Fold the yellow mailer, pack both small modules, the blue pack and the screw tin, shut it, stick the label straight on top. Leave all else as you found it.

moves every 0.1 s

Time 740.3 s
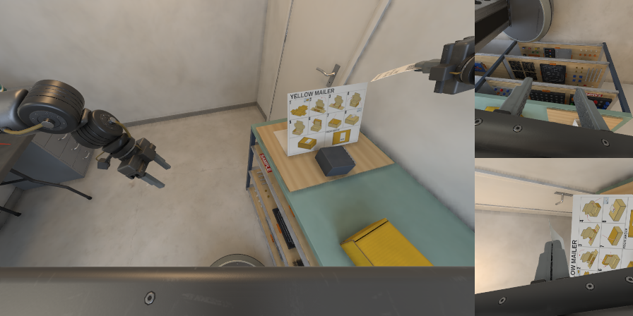C552 R634551374507536593535586464000e658544258 L441614318543590495497507600064e359545290 E500552

hold
hold
R498500502
hold
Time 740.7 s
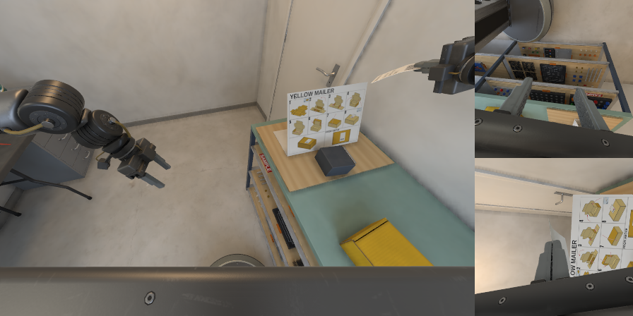C552 R634551375507537593535586464000e658544258 L441614318543590495497507600064e359545290 E500552

hold
hold
R501500499 B500500501
B500500508
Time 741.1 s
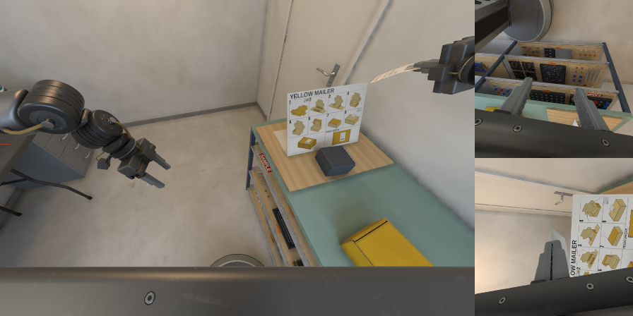C552 R634551375507537593535586464000e658544258 L441614318543590495497507600064e358545290 E500552

B500500519
R498499501 B500500534
R497499501 L498500500 B500500547
B500500558
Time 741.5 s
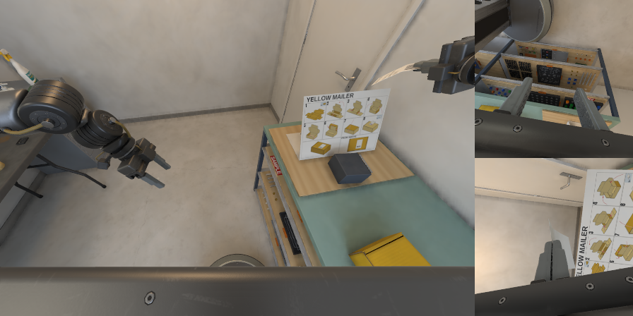C552 R633551375506537593535587464000e658544255 L441614318542590495497507600064e360545293 E500552

R497500501 L498500499 B500500565
L499500499 B500500571
B500500575
R500499500 B500500576
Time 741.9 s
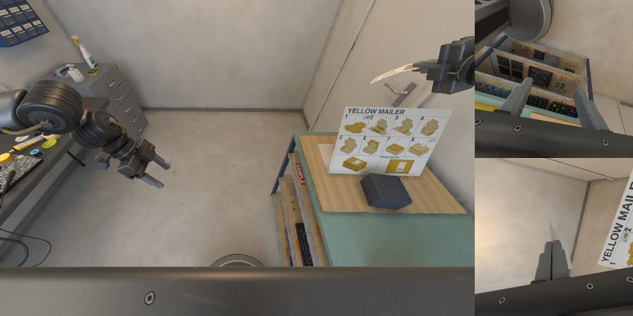C552 R633551375507537593535586464000e658543258 L441614317543590495497507600064e358545289 E500552

B500500575
B500500569
B500500562
B500500552
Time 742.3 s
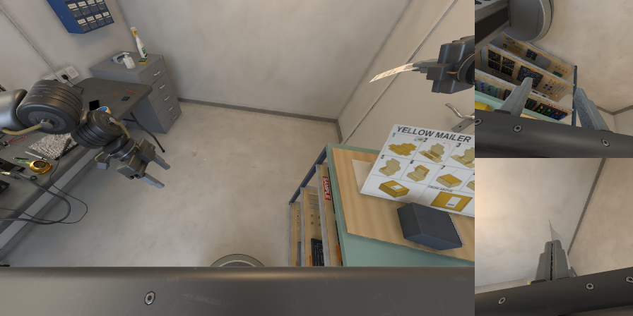C552 R633551375507537593535586463000e659543256 L441614317543590495497507600064e360545292 E500552

R502500498 B500500540
B500500528
B500500514
R502500498 L502500501 B502500503
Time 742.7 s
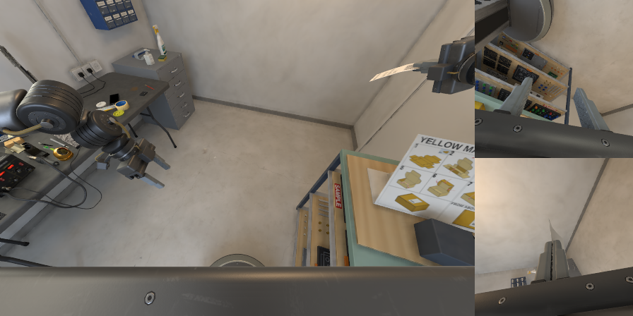C552 R633551375507537593535586463000e658543258 L441614317543590495497507600064e359545289 E500552

B508500499
L501500501 B517500499
B525500500
B533500500
